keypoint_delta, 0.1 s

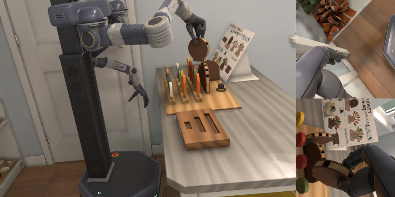R 215 272 1276, 19 95 -24, 67 5 74, 16, tips 15 32 124, 23 63 126, 7 63 125, -10 42 56, -22 41 51. L -154 748 1671, -42 91 6, -90 -42 12, 96, tips 15 12 123, 21 -106 124, 4 -106 125, -13 -107 122, -28 -104 102. Base. Camera 1310, -4 40 92, 99 11 0

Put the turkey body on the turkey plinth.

R491505452501501507484499482t502519494i498490497m499490496r500499500l501500500 L500500500500500500500500500 B500500500
